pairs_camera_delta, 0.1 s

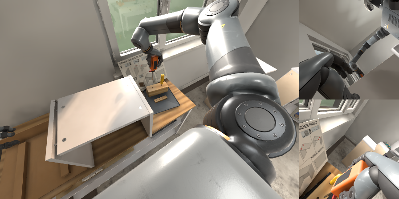R 29 -246 726, 0 59 80, 84 -44 32, 36, tips 16 17 123, 26 69 125, 6 70 125, -14 61 121. L -520 145 395, 71 -9 69, -42 74 53, 49, tips 17 -14 123, 27 -80 125, 6 -80 124, -13 -40 67. Base. Head -33 54. Camera 1520, 0 -59 -80

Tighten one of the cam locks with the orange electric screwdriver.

R: position x=-4 y=-27 z=-46 rotation rx=+0.0 ry=-0.5 rz=-1.1 grip=-15 thumb thumb_x=+4 thumb_y=+33 thumb_z=-9 index index_x=-2 index_y=-25 index_z=-9 middle middle_x=+0 middle_y=-15 middle_z=-6 ring ring_x=+0 ring_y=+0 ring_z=+0 | L: position x=+0 y=+0 z=+0 rotation rx=+0.1 ry=-0.1 rz=+0.0 grip=+1 thumb thumb_x=+0 thumb_y=+0 thumb_z=+0 index index_x=+0 index_y=+0 index_z=+0 middle middle_x=+0 middle_y=+0 middle_z=+0 ring ring_x=+0 ring_y=+0 ring_z=+0 | base forward=+0 left=+0 turn_left=+0.0
